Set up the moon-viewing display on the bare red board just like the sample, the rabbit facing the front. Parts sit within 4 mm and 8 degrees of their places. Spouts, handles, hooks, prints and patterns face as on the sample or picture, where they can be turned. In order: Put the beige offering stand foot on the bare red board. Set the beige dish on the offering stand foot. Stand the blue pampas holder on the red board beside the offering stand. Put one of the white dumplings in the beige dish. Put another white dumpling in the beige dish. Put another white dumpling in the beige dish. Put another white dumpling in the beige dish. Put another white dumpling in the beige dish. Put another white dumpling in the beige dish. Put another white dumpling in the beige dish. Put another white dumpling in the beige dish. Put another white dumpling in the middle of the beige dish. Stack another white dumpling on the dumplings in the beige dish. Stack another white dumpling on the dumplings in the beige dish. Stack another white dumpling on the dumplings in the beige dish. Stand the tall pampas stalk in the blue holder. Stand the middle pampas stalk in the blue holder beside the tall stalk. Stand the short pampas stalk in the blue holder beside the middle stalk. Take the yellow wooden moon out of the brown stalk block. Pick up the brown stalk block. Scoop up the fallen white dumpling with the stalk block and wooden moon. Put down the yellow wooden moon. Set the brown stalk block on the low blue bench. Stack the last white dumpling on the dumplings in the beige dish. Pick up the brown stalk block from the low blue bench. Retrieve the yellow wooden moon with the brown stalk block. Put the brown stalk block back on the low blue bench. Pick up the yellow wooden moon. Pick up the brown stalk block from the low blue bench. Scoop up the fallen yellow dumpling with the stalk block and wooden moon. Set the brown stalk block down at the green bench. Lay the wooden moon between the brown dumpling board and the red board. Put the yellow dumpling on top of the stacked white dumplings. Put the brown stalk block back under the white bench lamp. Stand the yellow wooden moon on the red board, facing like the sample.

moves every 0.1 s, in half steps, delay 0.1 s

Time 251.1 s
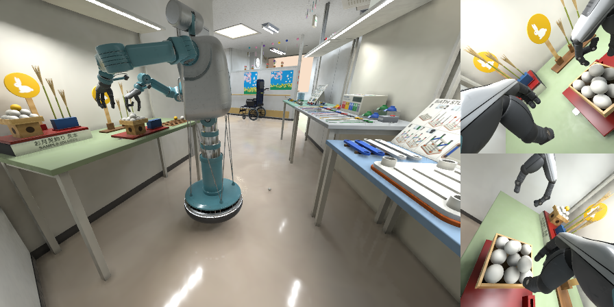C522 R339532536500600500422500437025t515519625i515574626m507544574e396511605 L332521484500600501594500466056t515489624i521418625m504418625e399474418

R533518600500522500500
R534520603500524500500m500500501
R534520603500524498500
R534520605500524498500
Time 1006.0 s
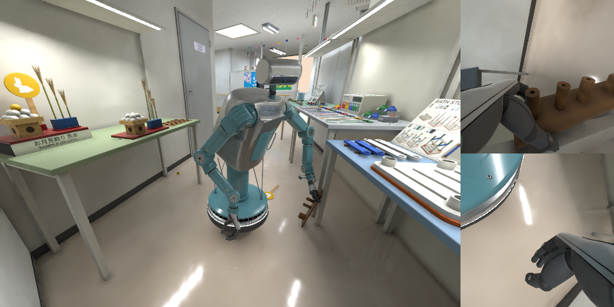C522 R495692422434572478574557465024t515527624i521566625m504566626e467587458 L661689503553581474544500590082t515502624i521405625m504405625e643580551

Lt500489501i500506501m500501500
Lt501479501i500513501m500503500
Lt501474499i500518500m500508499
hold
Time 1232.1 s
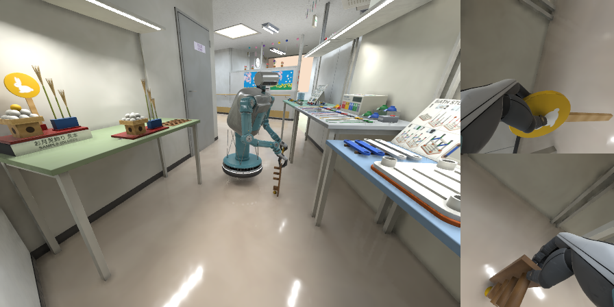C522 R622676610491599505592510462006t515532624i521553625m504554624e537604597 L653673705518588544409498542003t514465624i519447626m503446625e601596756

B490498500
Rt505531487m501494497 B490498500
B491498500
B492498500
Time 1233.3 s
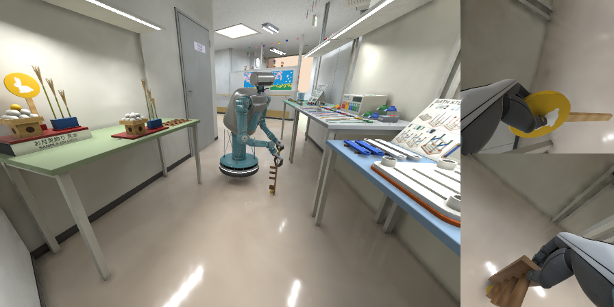C522 R613676613491599505592510462006t514532624i521553625m505555625e528604600 L644673709518588544409498542003t514465624i519447626m503446625e591596760

hold
hold
hold
hold
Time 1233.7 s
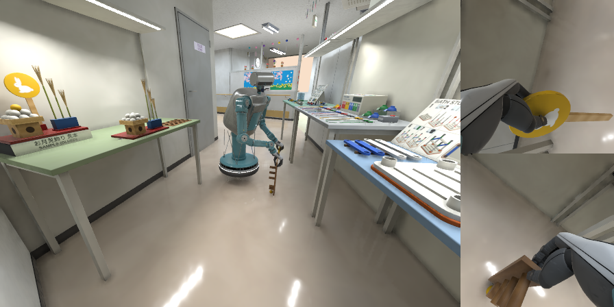C522 R613676613491599505592510462006t514532624i521553625m505555625e527604601 L644673709518588544409498542003t514465624i519447626m503446625e591596760

R505490497
R511482496
R513472495
R513462496
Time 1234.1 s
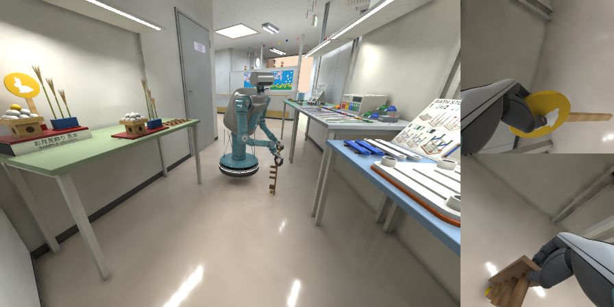C522 R614674613491599505592510462006t514532624i521553625m505555625e528604600 L644673709518588544409498542003t514465624i519447626m503446625e591596760

R507456495
R505456497
R504462499
R502468500
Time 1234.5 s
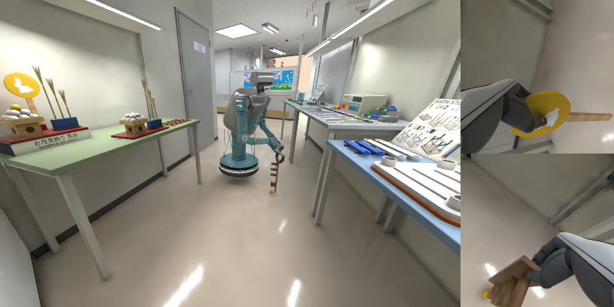C522 R616666612491599505592510462006t514532624i521553625m505555625e528604598 L644673709518588544409498542003t514465624i519447626m503446625e591596760

R500482500
hold
Lt500475490i500515494
R502498500
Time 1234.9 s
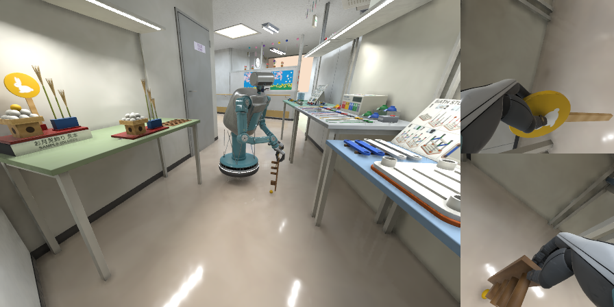C522 R616663612491599505592510462006t514532624i521553625m505555625e528604598 L644673709518588544409498542003t514465624i519447626m503446625e591596760

hold
Li501517493 B499505493
B499514482
Li502518493 B499524469
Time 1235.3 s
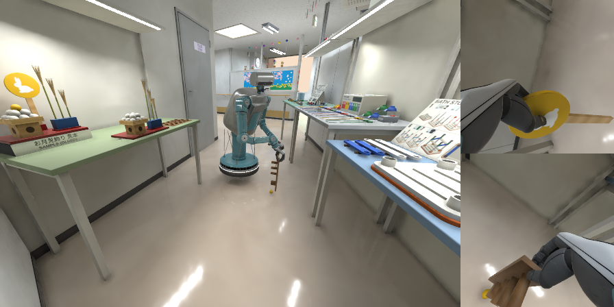C522 R616663612491599505591510461006t514532624i521553625m505555625e528604598 L645673708519588544410498543003t512464624i516446626m503445625e592596760

R500498500 B499533457
B498541446
Lt503476490i497509496m501510496 B498547438
Lt506476490i496506497m501511495 B499552432
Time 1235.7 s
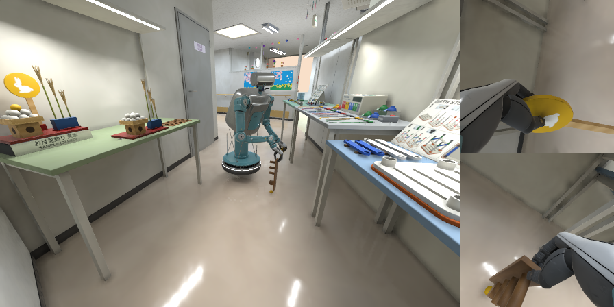C522 R611663613492599506585510448006t514532624i521553625m505555625e523604610 L654673704525588541417498556002t510464624i525450626m503443626e607596762

B499555427
Li497512495 B499556425
Lt506478491i497515494 B499555426
B500553430
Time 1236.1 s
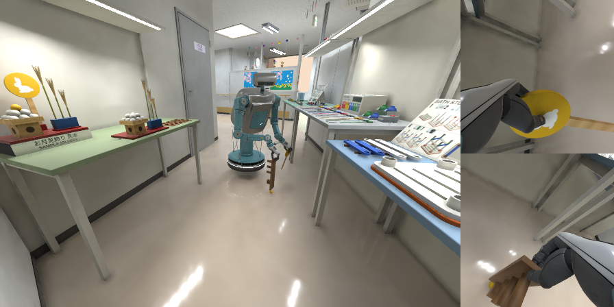C522 R605662615494599508571510431006t514532624i521553625m505555625e518604631 L666673695533588534431498573003t511463623i522445627m502443626e633596762

Rt507531487 Li499517493m502510495 B499549435
B499544442
B499537451
Lt505477491i497515494 B499529462
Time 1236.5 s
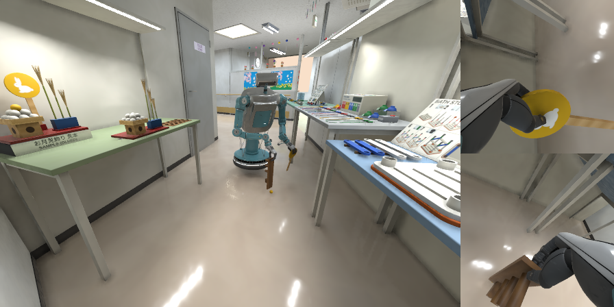C522 R600662618495599509557510418006t514532624i521553625m505555625e517604652 L675673684539588527446498584003t513463624i524446626m503444626e656596756

B499519474
B499509487
hold
hold
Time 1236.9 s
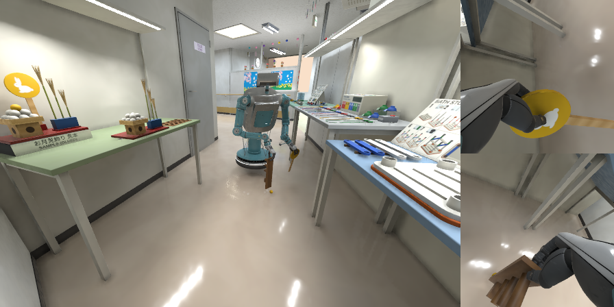C522 R598663619496599509551510415006t514532624i521553625m505555625e519604660 L678673680541588524452498588003t513463624i523446627m503444626e666596753

hold
hold
Lt506477491i496516494m501510495
R507498497500494500500
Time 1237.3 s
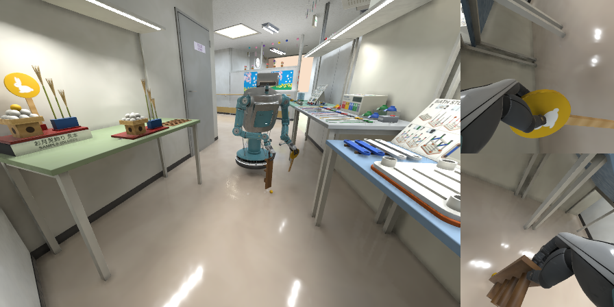C522 R598663619496599509551510415006t514532624i521553625m505555625e518604660 L678673680541588524452498588003t513463624i523446627m503444626e666596753

R513498495500488500500
R525500489500480500500 Li499519492
R535502487500470500500
R544502484498464502500
